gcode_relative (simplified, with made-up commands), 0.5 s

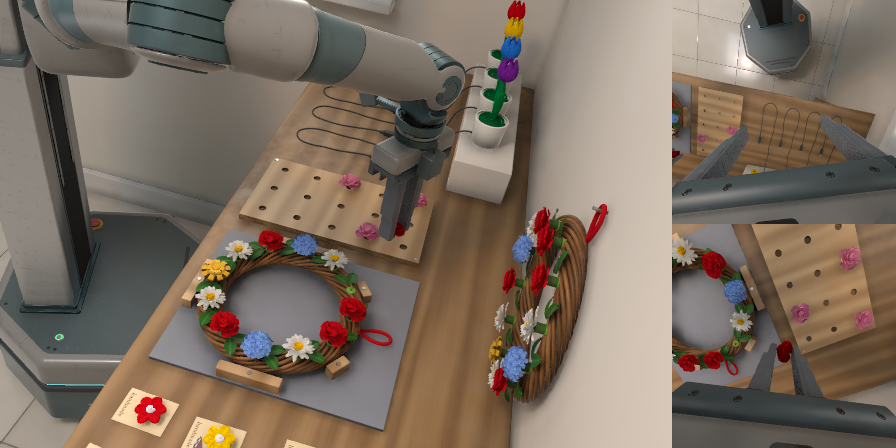R 574 -463 93, 0 0 -100, 77 64 0, 27. L 441 -11 313, 0 0 -100, 0 100 0, 128. Camera 346 -1194 728, 14 75 -65, 99 -8 12

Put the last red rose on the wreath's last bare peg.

T1 G91 G1 X-41.8 Y-69.3 Z-0.1 A0.0 B0.0 C0.0 S24.0
